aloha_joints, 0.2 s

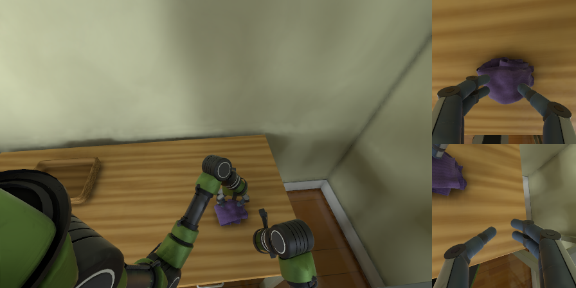R joints -31 -11 133 14 -104 89, 400 -69 855, 49 -22 -84, 40 -80 44, 25, tips 0 -21 145, 12 20 147, -12 21 147. L joints -9 4 113 33 -98 125, 478 106 823, -2 5 -100, 27 -96 -5, 46, tips 0 32 146, 12 -31 147, -12 -31 147. Torso joints 560. Base. Head 21 47. Camera 106 29 1566, 64 24 -73, 36 -93 0
[-0.154, 0.068, 1.968, 0.585, -1.709, 2.177, 0.37, 0.000, 0.032, 0.146, 0.012, -0.031, 0.147, -0.012, -0.031, 0.147, -0.544, -0.193, 2.316, 0.245, -1.816, 1.559, 0.19, 0.000, -0.021, 0.145, 0.012, 0.020, 0.147, -0.012, 0.021, 0.147, 0.560, 0.000, 0.000, 0.000, 0.365, 0.819]

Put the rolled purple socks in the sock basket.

[-0.100, 0.045, 1.986, 0.649, -1.703, 2.140, 0.37, 0.000, 0.032, 0.146, 0.012, -0.032, 0.147, -0.012, -0.032, 0.147, -0.544, -0.192, 2.315, 0.245, -1.816, 1.558, 0.19, 0.000, -0.021, 0.145, 0.012, 0.020, 0.147, -0.012, 0.021, 0.146, 0.560, 0.000, 0.000, 0.000, 0.364, 0.821]
